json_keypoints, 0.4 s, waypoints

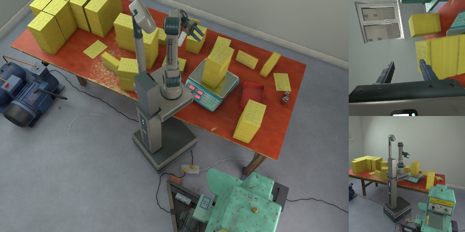R 369 83 508, 16 -95 -26, -3 26 -97, 60. Base. Camera -645 -836 1940, 31 34 -89, 78 -62 3
{"arm": {"points": [350.0, 197.2, 538.7, 370.1, 72.6, 546.3, 367.9, 93.1, 469.2]}, "base": [0.0, 0.0, 0.000]}

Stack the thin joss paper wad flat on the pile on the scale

{"arm": {"points": [294.4, 199.5, 582.6, 313.9, 76.3, 561.7, 308.7, 113.3, 491.2]}, "base": [0.1, 0.0, 0.000]}
